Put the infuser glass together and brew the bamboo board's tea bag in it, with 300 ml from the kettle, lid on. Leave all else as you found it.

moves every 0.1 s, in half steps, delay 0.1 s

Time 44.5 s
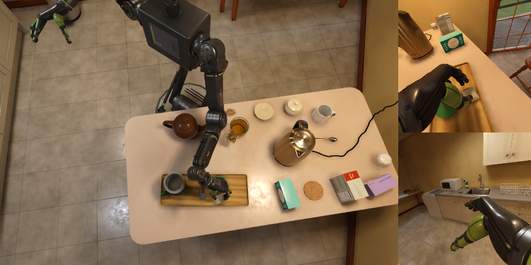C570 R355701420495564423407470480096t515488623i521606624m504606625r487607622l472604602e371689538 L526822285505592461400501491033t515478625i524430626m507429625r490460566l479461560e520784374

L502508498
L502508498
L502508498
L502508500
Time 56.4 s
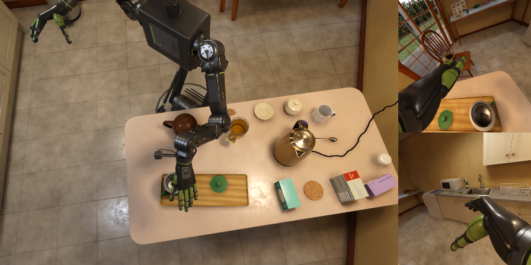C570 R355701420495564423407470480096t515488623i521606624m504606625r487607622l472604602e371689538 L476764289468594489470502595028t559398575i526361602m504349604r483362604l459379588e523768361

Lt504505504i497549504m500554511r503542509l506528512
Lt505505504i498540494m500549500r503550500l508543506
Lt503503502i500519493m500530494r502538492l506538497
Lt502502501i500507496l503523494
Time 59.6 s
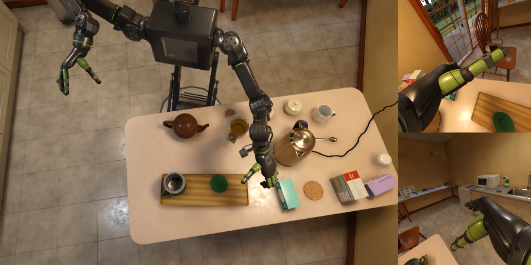C570 R397701365529564429425470442096t515488623i521606624m504606625r487607622l472604602e360689482 L563764299476594476432502573039t622472546i523419605m504415611r487422606l468431591e571768383

Lt501512494 B503513570
Lt501512494 B503511564
Lt500510495 B503510556
Lt500508496 B502508547
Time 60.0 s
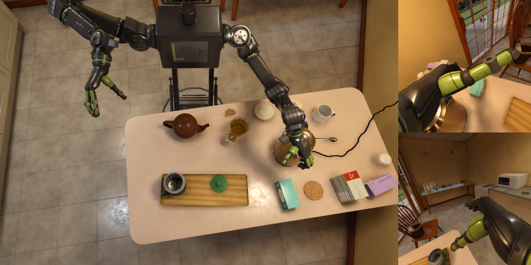C570 R424701347543564436438470427096t515488623i521606624m504606625r487607622l472604602e364689453 L600764317481594471418501557054t623486539i523419605m504415611r487422606l468431591e591768401

Lt499507496 B502506536
Lt499506496 B502504525
Lt500504498 B501503513
Lt500502497
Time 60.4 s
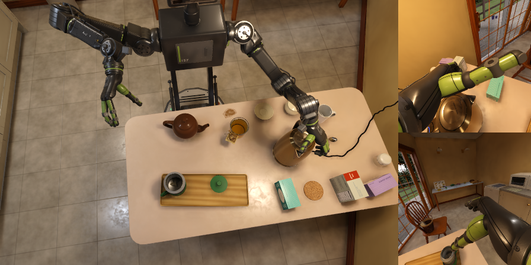C570 R438701341549564441446470422096t515488623i521606624m504606625r487607622l472604602e368689438 L616764328484594470413501549062t623494534i523419605m504415611r487422606l468431591e600768413

hold
Lt499504498
hold
hold
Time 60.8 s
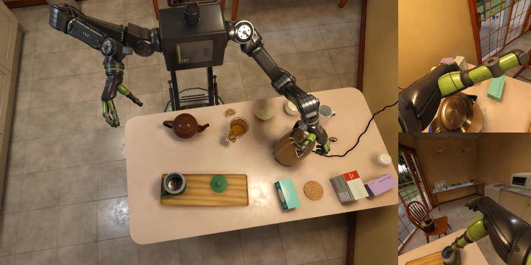C570 R438701341549564441446470422096t515488623i521606624m504606625r487607622l472604602e369689437 L616764329485594470413502549064t623496532i523419605m504415611r487422606l468431591e601768413

Lt501499499
Lt501498499
hold
Lt499504500
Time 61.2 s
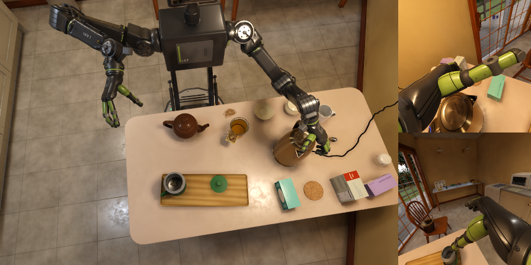C570 R438701341549564441446470422096t515488623i521606624m504606625r487607622l472604602e369689437 L616764328485594470413501549059t623492534i523419605m504415611r487422606l468431591e601768413

hold
R498508500 L502494508496498500500
R498526496504496502500 L506488518490496502500t500501499
R496550492506494504500 L510482532482492504500t500499499
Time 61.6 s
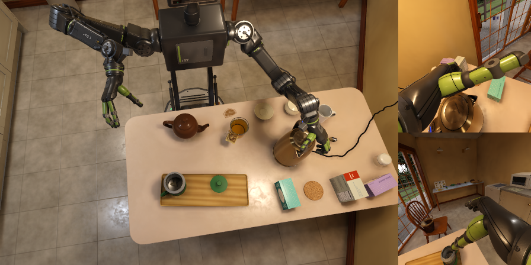C570 R438702341549564441446470421096t515488623i521606624m504606625r487607622l472604602e369689437 L617763329485593468412502548064t622496533i523419605m504415611r487422606l468431591e601768414

R494570488508492504500 L512482544476490506500
R492584484510492506500 L514486552472488506500t500500501
R490592482512490506500 L518490556468486508500t500499499
R492596482512490506500 L518494558466486508500
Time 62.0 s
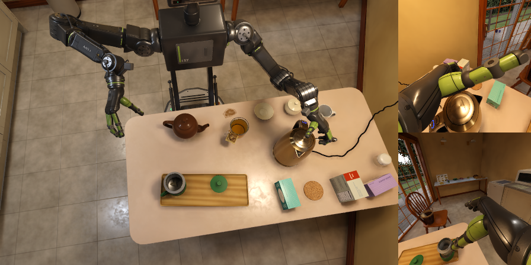C570 R437719338550570449452474416096t515488623i521606624m504606625r487607622l472604602e366696433 L620759338485585449409507540063t623495533i523419605m504415611r487422606l468431591e602775423

R492596480510490506500 L516498558468486508500t500500499
R492594480510490506500 L516502556468486508500t501499499
R490594482512490506500 L518504556468486506500
R492594482512490506500 L518504556468486506500t500501500
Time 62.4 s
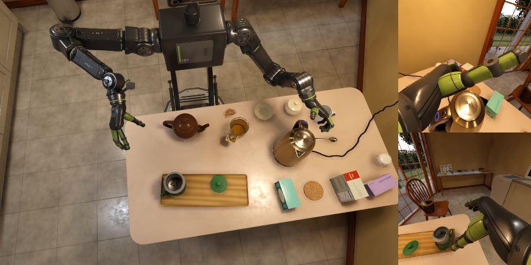C570 R435740334551576460460479411096t515488623i521606624m504606625r487607622l472604602e363705427 L624759349487569428404510528060t623492533i523419605m504415611r487422606l468431591e597786436

R492596480512490506500 L518504556468486508500t499505500
R492596480512490506500 L516504554468486508500
R492594480510490506500 L516504554466486506500
R492594480510490506500 L518506554466486508500t500501501
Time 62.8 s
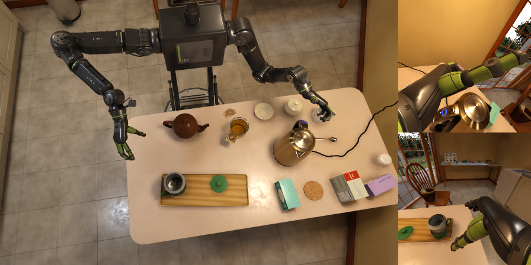C570 R433762330550582471469486406096t515488623i521606624m504606625r487607622l472604602e364707421 L628759361492548413402510515063t623495533i523419605m504415611r487422606l468431591e586796447

R494596480512492506500 L518508554468486508500
R494592480510492506500 L516516552468486508500e428526540
R494586482510492506500 L516532552468486508500e430520560
R494572486508492506500 L516552550468486506500e436512582
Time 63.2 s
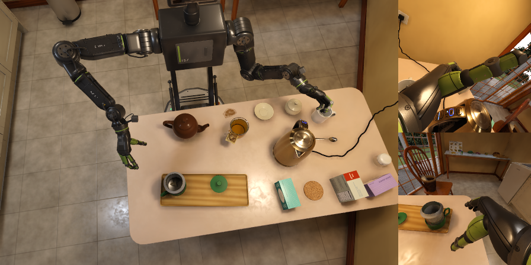C570 R431783326548586482476493403096t515488623i521606624m504606625r487607622l472604602e368709410 L632761372500525403400507502062t623494535i523419605m504415611r487422606l468431591e570803456

R498552490506494504500 L516572546470488506500e436504582
R498532496 L512584538476490506500e436500560
R500512500502500500500 L508586530480492504500e446498542
L506576520486494502500e466496532
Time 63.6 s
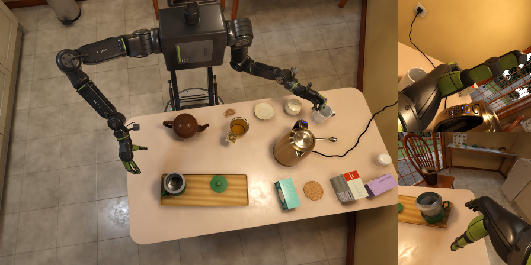C570 R431794324547587487480496402096t515488623i521606624m504606625r487607622l472604602e371711402 L635776381508506400400502492062t623494535i523419605m504415611r487422606l468431591e557805472

R500496500 L506556514490496502500
L504534508
L502516504498498500500
hold
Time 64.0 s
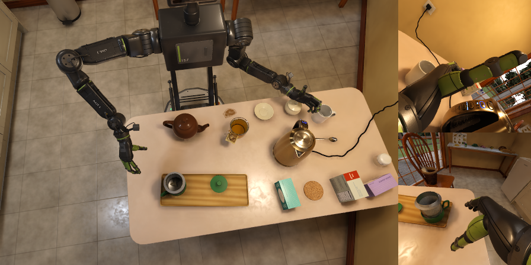C570 R431794324547587487480497402096t515488623i521606624m504606625r487607622l472604602e371711402 L636787384510500401401500490062t623494535i523419605m504415611r487422606l468431591e552804477

hold
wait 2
L502498500
hold
R502496502 L504498498
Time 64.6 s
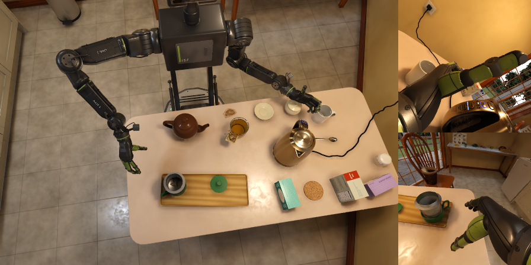C570 R431794324547587487480497402096t515488623i521606624m504606625r487607622l472604602e371711402 L636787384511500401401500489062t623495535i523419605m504415611r487422606l468431591e551804477

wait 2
R500498500
hold
L498506494
L496518480
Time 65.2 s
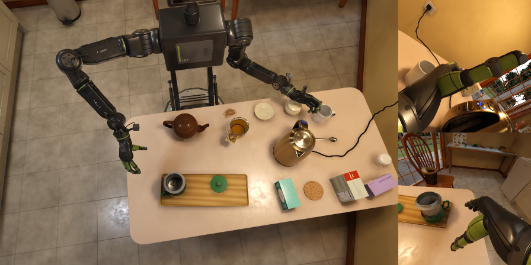C570 R431793324547587487480497402096t515488623i521606624m504606625r487607622l472604602e371711402 L636787384511500401401501489062t623495534i523419605m504415611r487422606l468431591e552804477

L494532464
L492546448
L490546440500500502500
L494536442
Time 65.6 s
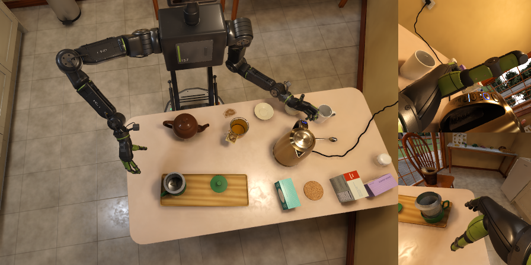C570 R431793324547587487479497402096t515488623i521606624m504606625r487607622l472604602e371711402 L635795375511500401401500489063t623495534i523419605m504415611r487422606l468431591e551806471

L496520448
L496508454502500500500
L490500466t500501499
L478498482
